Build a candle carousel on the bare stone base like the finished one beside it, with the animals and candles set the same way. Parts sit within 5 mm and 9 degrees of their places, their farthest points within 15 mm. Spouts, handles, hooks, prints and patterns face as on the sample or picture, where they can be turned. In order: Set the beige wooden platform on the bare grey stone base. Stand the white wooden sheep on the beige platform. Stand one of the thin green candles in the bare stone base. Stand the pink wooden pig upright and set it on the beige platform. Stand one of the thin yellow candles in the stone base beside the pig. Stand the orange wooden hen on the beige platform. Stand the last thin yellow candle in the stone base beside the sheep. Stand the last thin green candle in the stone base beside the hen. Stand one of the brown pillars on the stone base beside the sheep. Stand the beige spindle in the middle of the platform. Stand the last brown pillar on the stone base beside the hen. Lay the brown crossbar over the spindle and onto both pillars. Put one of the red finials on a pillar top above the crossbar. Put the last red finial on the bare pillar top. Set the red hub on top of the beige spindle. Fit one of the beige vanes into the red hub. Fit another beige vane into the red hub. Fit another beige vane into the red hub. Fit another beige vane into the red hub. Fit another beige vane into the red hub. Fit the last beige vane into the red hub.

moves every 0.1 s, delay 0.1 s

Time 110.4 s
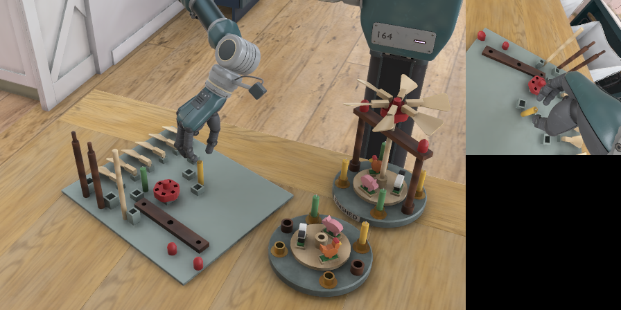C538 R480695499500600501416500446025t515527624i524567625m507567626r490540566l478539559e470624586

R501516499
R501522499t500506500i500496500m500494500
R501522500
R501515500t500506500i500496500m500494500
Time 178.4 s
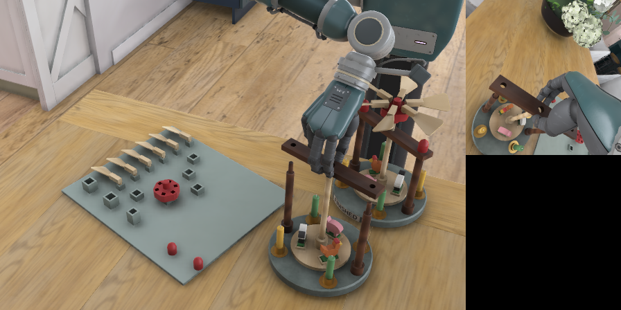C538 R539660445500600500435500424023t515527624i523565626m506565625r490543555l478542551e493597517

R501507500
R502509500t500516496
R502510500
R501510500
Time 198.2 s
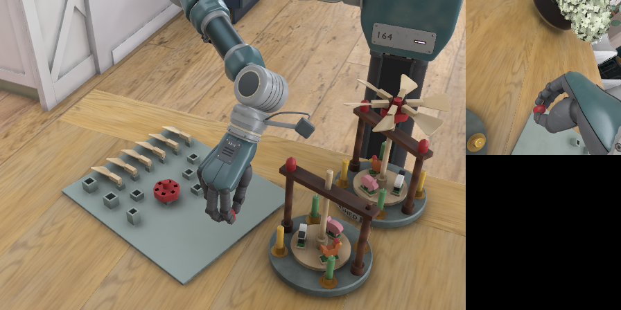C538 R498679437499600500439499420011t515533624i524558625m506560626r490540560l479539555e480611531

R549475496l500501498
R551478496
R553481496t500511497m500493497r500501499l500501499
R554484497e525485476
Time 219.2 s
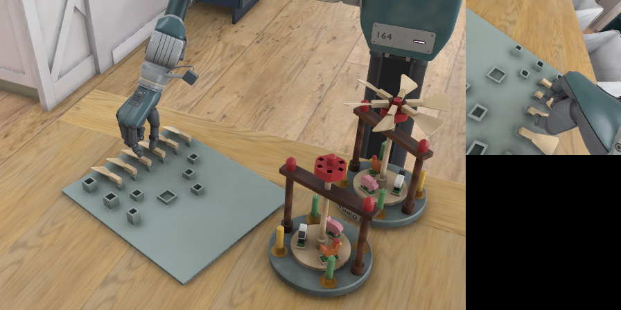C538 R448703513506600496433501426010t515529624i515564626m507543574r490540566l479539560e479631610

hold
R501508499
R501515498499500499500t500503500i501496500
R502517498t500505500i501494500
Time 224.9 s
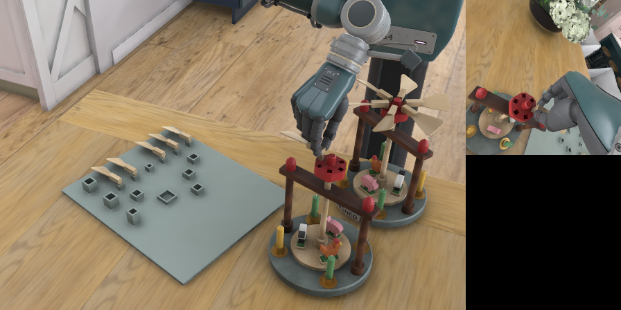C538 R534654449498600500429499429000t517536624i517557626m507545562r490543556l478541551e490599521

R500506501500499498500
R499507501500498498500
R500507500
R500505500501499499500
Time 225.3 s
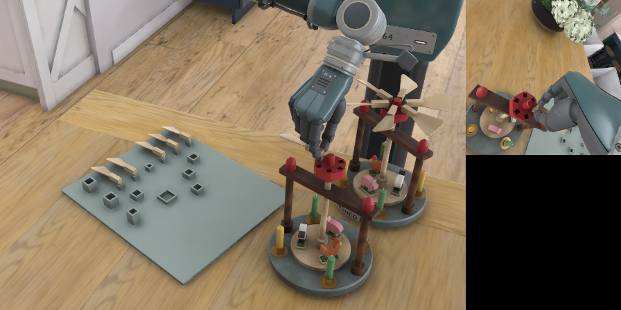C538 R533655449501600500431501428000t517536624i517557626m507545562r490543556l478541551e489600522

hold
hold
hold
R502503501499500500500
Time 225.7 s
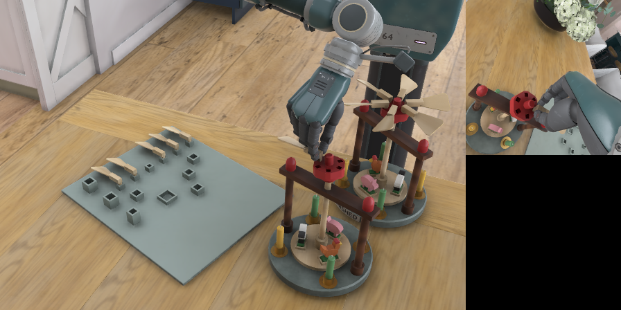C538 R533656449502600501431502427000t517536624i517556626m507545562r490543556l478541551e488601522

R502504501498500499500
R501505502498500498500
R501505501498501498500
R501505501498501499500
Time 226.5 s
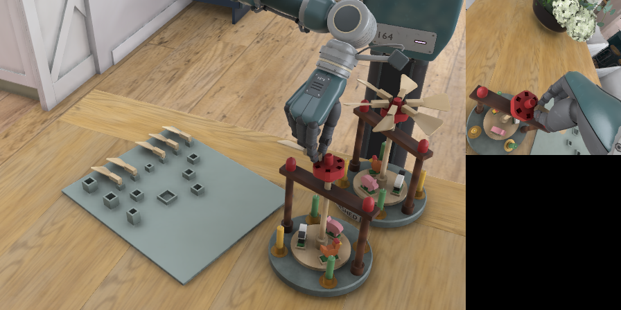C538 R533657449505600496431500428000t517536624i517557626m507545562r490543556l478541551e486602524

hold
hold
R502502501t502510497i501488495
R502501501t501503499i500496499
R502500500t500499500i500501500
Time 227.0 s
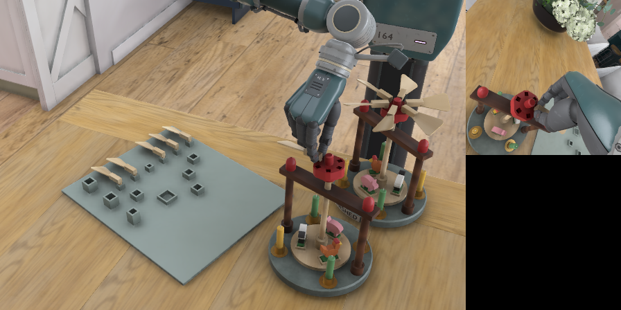C538 R533657450505600495431500428000t516536624i517556626m507545562r490543556l478541551e486603524

Rt500499500i500501500
R502500501t500499500i500502500
Rt500498500i500502500
hold
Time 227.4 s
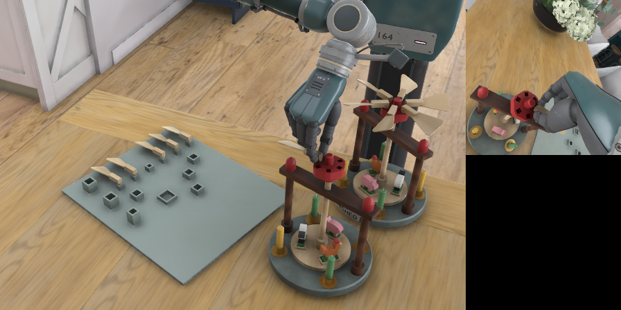C538 R533657449505600496431501428003t516534624i517559626m507545562r490543556l478541551e486602524

Ri500502500m500500501r500500501
R501500500t500501500i499502500m500500502r500499502l500499501
R501499500t499500500m500499507r500498506l501498505
R501492500m500499504r500499504l501499504
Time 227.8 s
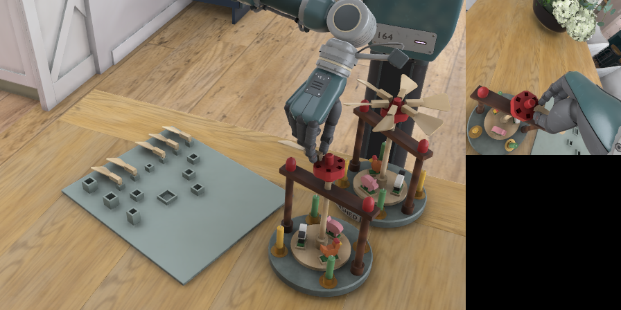C538 R533657449505600496431501428005t516533624i516561626m507545564r490542557l478541552e486602524

R502486501m500499507l500499503
R503485502502501499500m500500505r500498503l500500502
R505488503505500499500m500500505r500498504
R507493503508499499500l501500502
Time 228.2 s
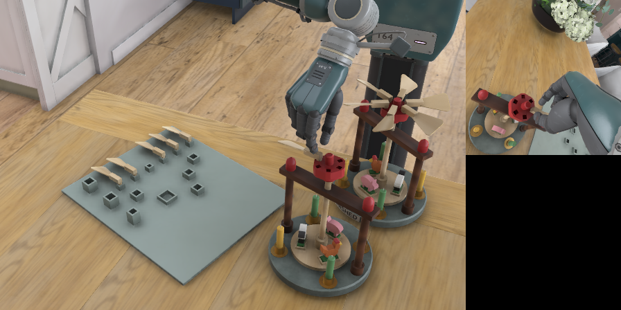C538 R533651450506600498430503428005t515532624i516562626m507543572r490540562l478540556e486600525

R507500503509500498500r500500502
R505506502506500499500l500500502
R503509502503500500500r500501501
R502509501
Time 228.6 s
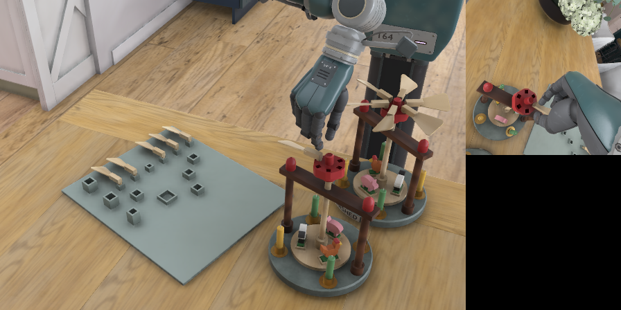C538 R536651451508599508431511428005t515532624i516562626m507543574r490539565l479539558e488599522

R501507501l500500501
R501504500
hold
Ri499501500
hold
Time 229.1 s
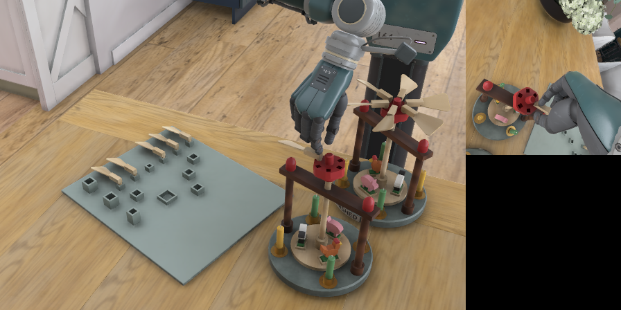C538 R536653451508599508431511429004t515532624i516560625m507543574r490540566l478540559e488600522

hold
R502503501
R502504501
Ri499502500
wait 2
Ri499504501
R501502501t500497500i499507501
R500494502i498508501
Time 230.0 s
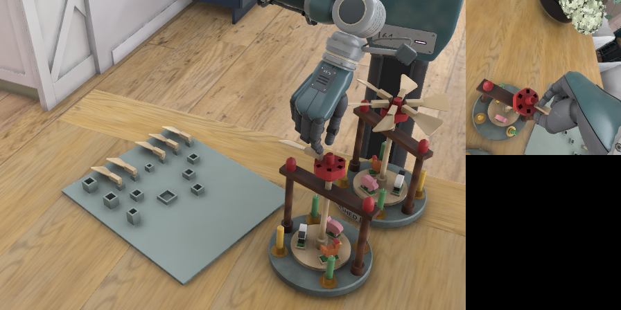C538 R536653451508599508431511429004t515532624i516560625m507543574r490540566l478540559e489600522

R497485503i498508501
R484483509i500502500
R470487516499500500500i500498500m499500501
R460493520e477501539
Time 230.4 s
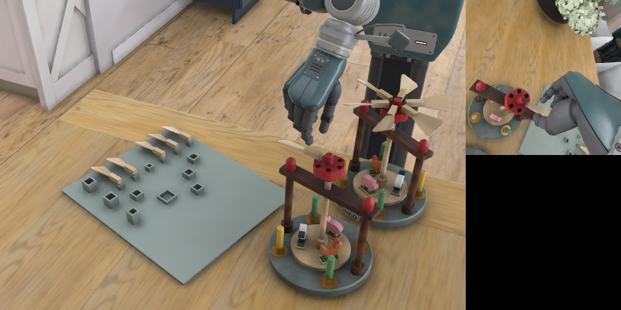C538 R531648454508599508431512429010t515530624i515567626m507543574r490540566l478540559e487599525

R456497522498499500500i500498500
R455502522
R454505522499500501500
R455507521499500501500
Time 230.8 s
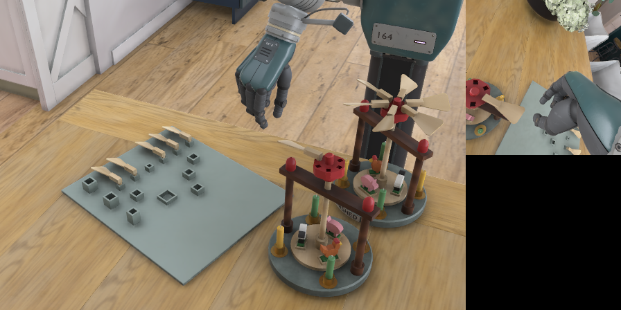C538 R511647463508599506431510428010t515530624i515565626m506543574r490540566l478540559e476602543

R455508521498500501500
R455510522
R455512522499500501500
R456514521498500501500e496514541
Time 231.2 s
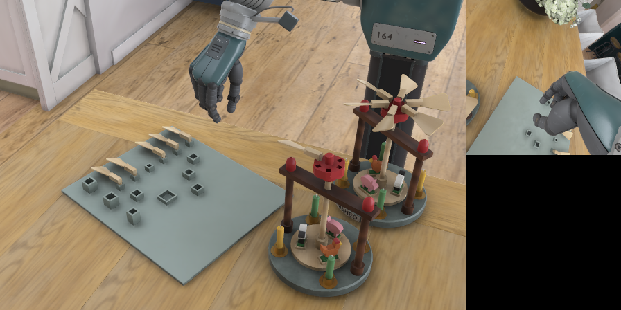C538 R490651472508600504431508428010t515529624i515565626m506543574r490540566l478540559e470610562

R456515521
R457516521498500501500
R457519520
R457521519499500500500
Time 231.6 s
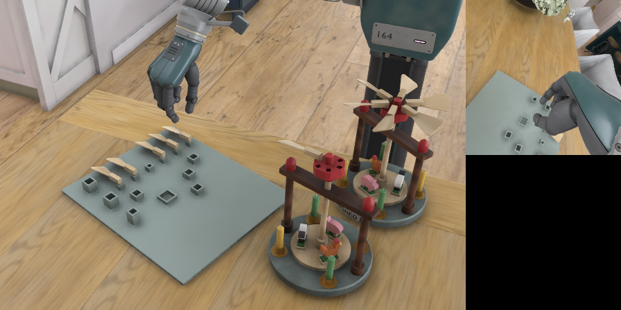C538 R470658482507600501432505427010t515529624i515565626m506543574r490540566l478540559e469617579

R459523519498499500500
R461526519
R462529518498500501500
R464532516
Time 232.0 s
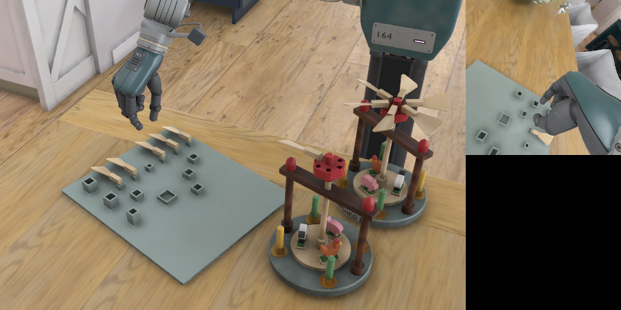C538 R452668490507600500432504427010t515529624i515565626m506543574r490540566l478540559e471623590

R467535515498500501500
R471539513498500501500
R476543511498500501500
R484545507
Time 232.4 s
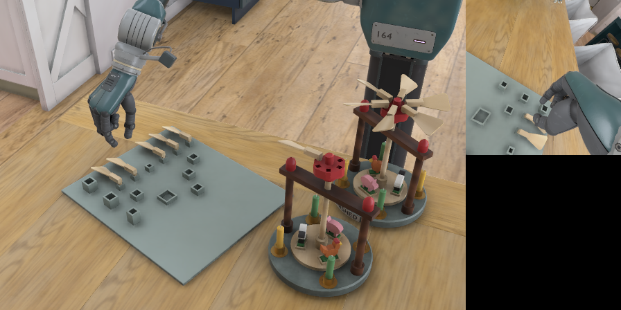C538 R437685496506600497432502426010t515529624i515565626m506543574r490540566l478540559e472626595

R490544504498500500500
R496535501
R500523500
R502511500
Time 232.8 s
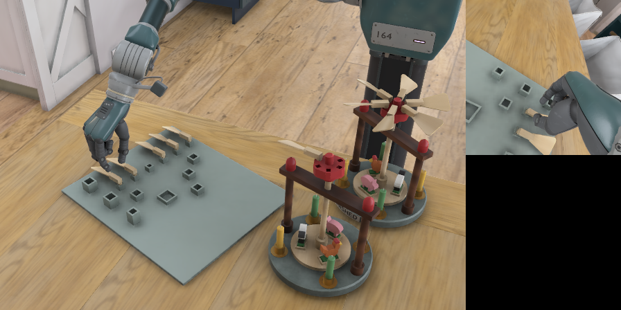C538 R433701498506600495433501426010t515529624i515565626m506543574r490540566l478540559e472627593

R502504501500500501500
hold
hold
R502507498500500499500
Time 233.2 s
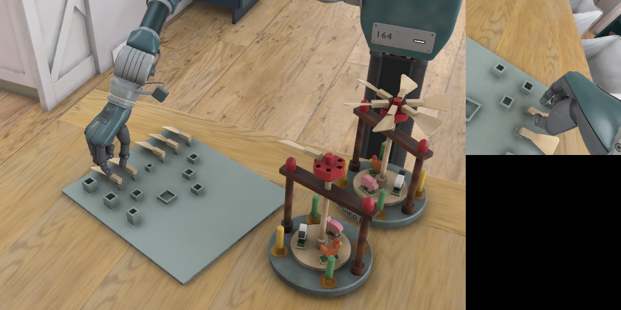C538 R433703498505600495433500426010t515529624i515565626m506543574r490540566l478540559e471628592

R503514497t500502501i501496500
R503516498t500504500i501494500
R502514500500500500500t500504500i501494500e498498494
R502508500t500505500i500494500
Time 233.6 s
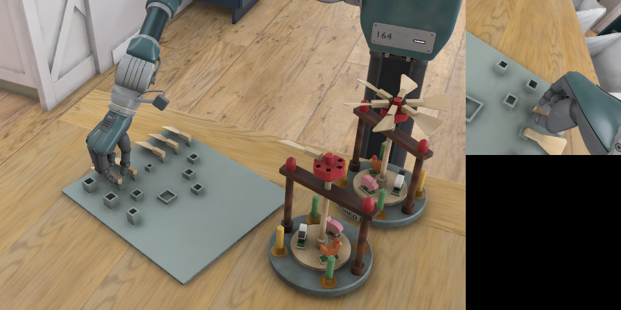C538 R434709497506600495433501426005t515532624i516561626m506543575r490540566l478540559e471628590

Rt500504500i500494500
Rt500502500
Rt500505498i501493497m500500499
Rt501511496i502488495m501500497r500500497l501500498
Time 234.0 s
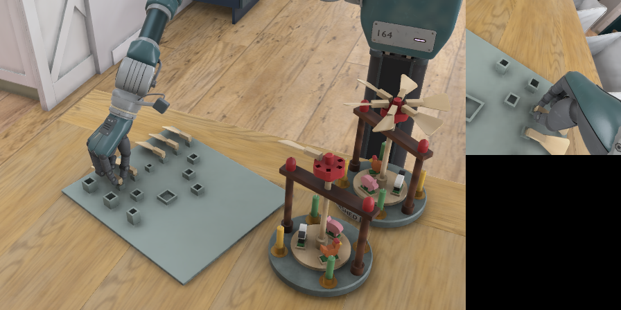C538 R434710497507600495433501426001t515534625i516557627m506543575r490540566l478540559e471628589

Rt502516494i503484493
R501498501m500500497r500500497l501500497
R501489501500501500500t501516495i503484494m500500497r500500497
R501478502500503500500t501515495m500500497l500500498
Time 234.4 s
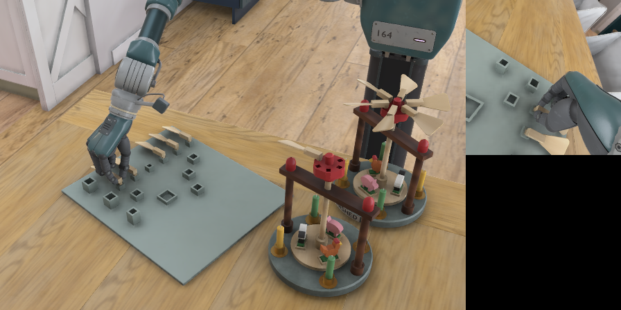C538 R434709497507600496433501426000t515535624i516556626m506544571r490540563l479540557e471628589

R502465502501509500500m500500497r500500497l500500498
R503456501502514500500
R507452499502517500500t502515495m500500497r500500497l500501498
R511452497502518500500
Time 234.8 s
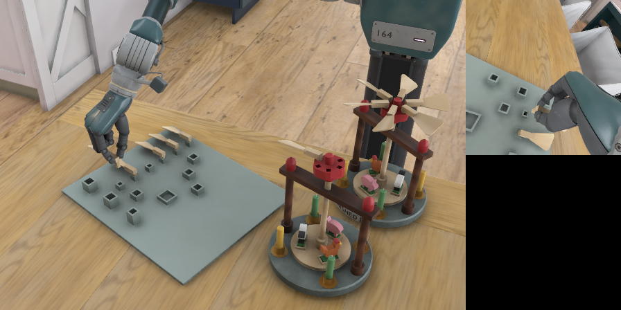C538 R434693497506600496422502438000t515536624i517556626m506544568r491540559l479540554e471626592

R516453496502519500500m500500497r500501498l500501498
R520454494502519499500
R524456491501518499500t503515495m500501498r499501499l500501498
R528459489501518499500
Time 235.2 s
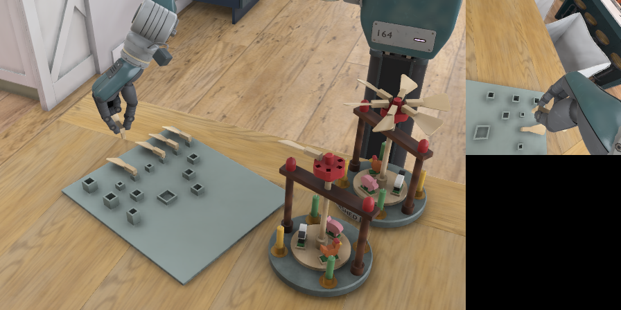C538 R441672495506600496408504462000t515536624i517556626m506544564r491541557l478541552e471624590

R532463488502518499500e497480471
R535465487502519499500m500501499r500502499e498476465
R538466486502519499500
R540471484502518498500
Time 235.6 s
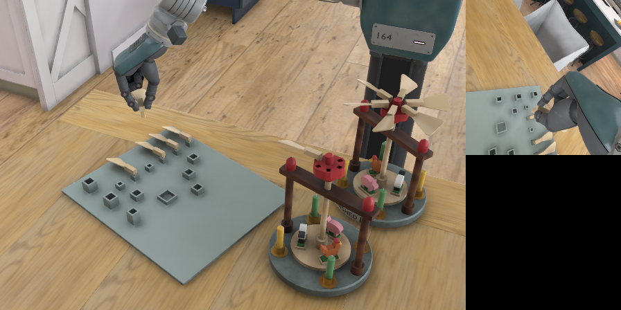C538 R454656489506600496401505489000t515536624i517556626m506545563r490542556l478542551e469617579

R541474483502518498500
R543476483501518498500e508474457
R544479482501518498500e513466459
R544481482501519499500e519459460
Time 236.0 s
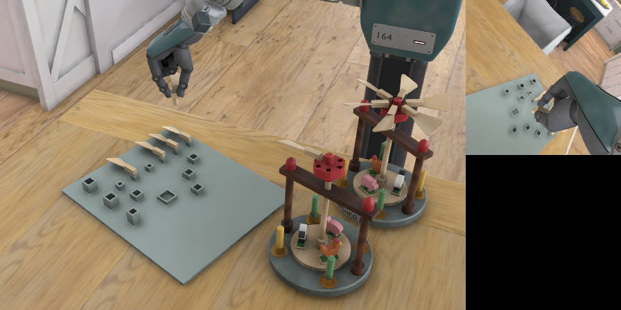C538 R472645482507600495402508516000t515536624i517556626m506546563r490543556l478542551e471607561

R545484482501519499500e524457462
R545486482501518498500e529458464
R545488482501518498500e534460466
R546490481500518498500e539461467
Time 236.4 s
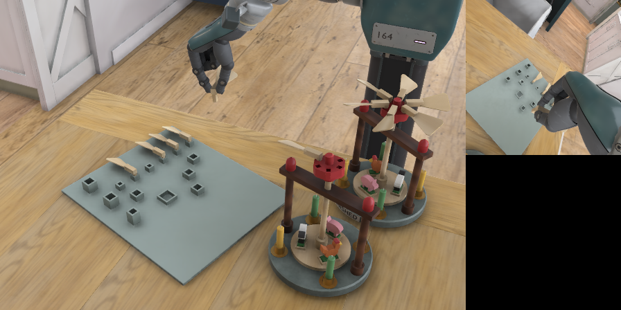C538 R491638473508600495410509543000t515536624i517556626m506546563r490543556l478542551e481590544

R547493481500518498500e540468467
R547496481500518498500e540476468
R546499481500519498500e537486468
R546501481500519498500e532495468
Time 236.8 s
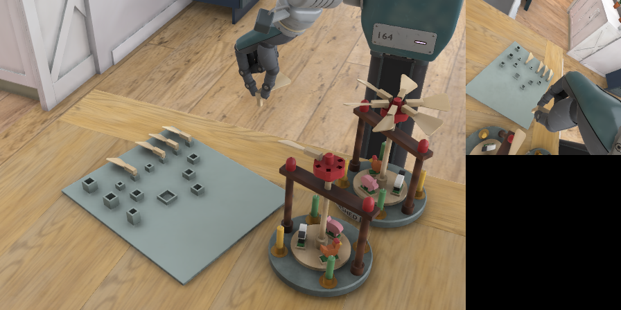C538 R511635464508599492426511566000t515536624i517556626m506546563r490543556l478542551e498576529

R547505481500518498500e529502468
R546509481499517498500e528507469
R544515481499518498500e527510471
R541520482499518498500e522517472
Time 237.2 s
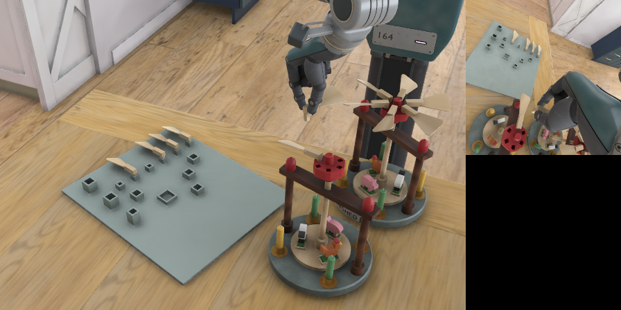C538 R530637455508599490448513584000t515536624i517556626m506546563r490543556l478542551e512576515

R533525486499516498500t504515495e514520476
R522528490499513499500
R512523495499509499500
R506516499500505499500
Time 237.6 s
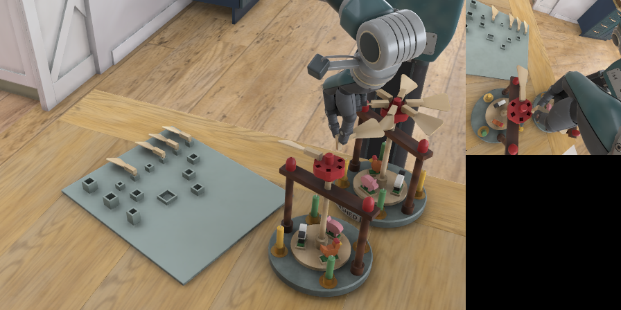C538 R542648449507599487468514594000t516535624i517556626m506546563r490543556l478542551e519583505

R502508501
R501503501
hold
hold
R502502499501500502500
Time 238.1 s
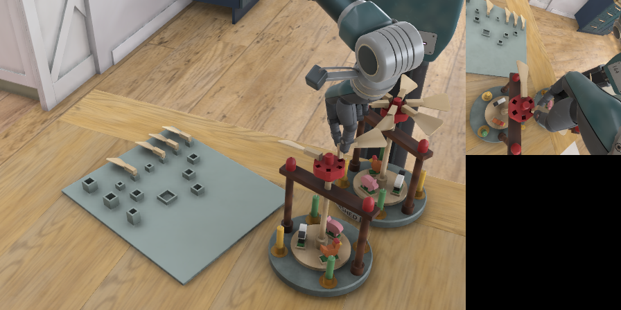C538 R543651449508599487471515595000t517535624i517556626m506546563r490543556l478542551e519585504

R503503498503499503500
R503503499503499503500
R502502500
R501502501
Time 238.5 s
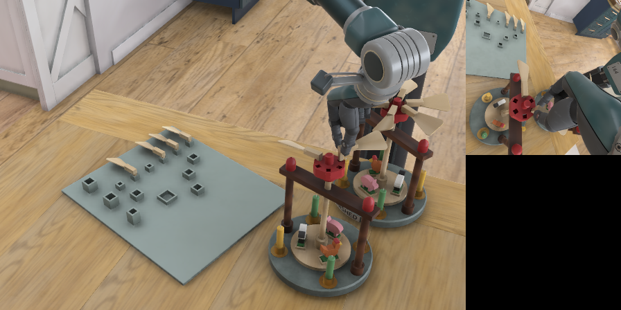C538 R543652448505599490470511595000t517535624i517556626m506546563r490543556l478542551e522587502

R501503501
R501503501
R502503501
hold
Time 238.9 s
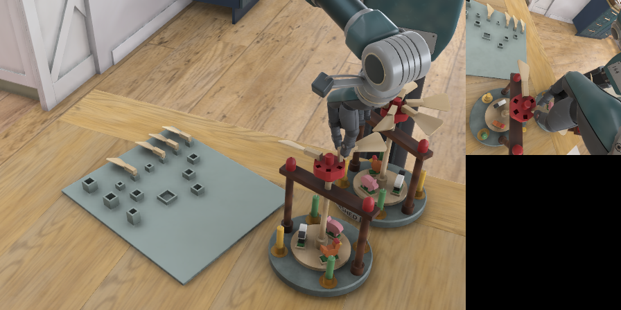C538 R543653448504599490470511595000t517535624i517556626m506546563r490543556l478542551e522587502

hold
R501502500
hold
hold
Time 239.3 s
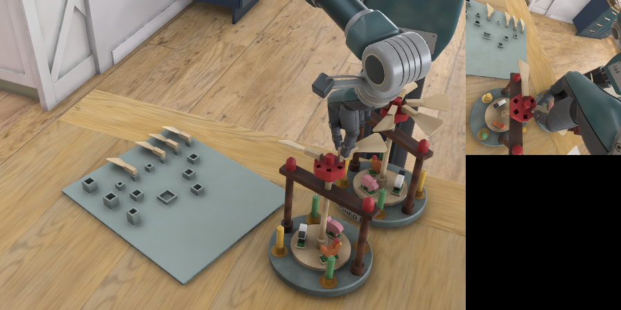C538 R543653448504599490470511595000t517535624i517556626m506546563r490543556l478542551e522587501

R502502501501500501500
R503504500501500502500
R504505499502500503500
R504505499502499503500
